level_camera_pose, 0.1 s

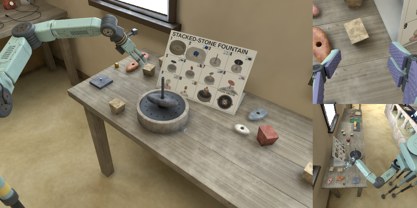R -97 639 1075, 44 84 33, 61 -1 -79, 77. Base. Camera 785, 0 66 75, 100 0 0
R476660519544584533561499421077 B500500500

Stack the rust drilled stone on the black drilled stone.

R471665530538583540573500431077
